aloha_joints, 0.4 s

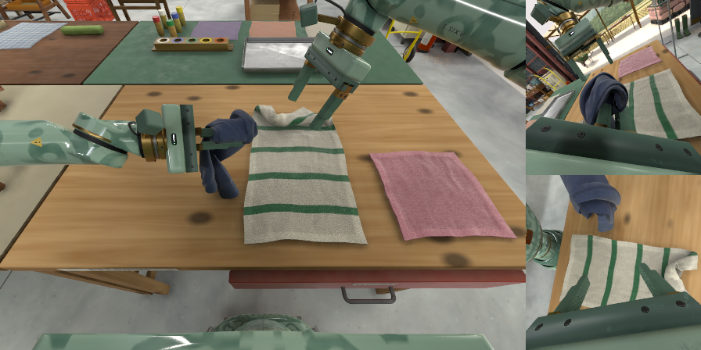R joints 106 32 -83 86 146 -101 -25, 533 -86 1008, -15 42 -90, 94 35 1, 88. L joints 109 58 -115 128 34 5 -1, 460 53 993, 28 -93 -24, -73 -4 -68, 8. Torso joints 246. Base. Head 0 54. Camera 179 0 1269, 58 0 -81, 0 -100 0
[1.901, 1.018, -2.008, 2.228, 0.596, 0.090, -0.021, 0.07, 1.849, 0.565, -1.450, 1.495, 2.543, -1.770, -0.437, 0.80, 0.246, 0.000, 0.000, 0.000, 0.001, 0.951]

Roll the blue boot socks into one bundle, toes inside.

[1.921, 1.018, -2.033, 2.226, 0.602, 0.087, -0.024, 0.06, 1.846, 0.564, -1.451, 1.494, 2.541, -1.769, -0.439, 0.80, 0.247, 0.000, 0.000, 0.000, 0.002, 0.951]
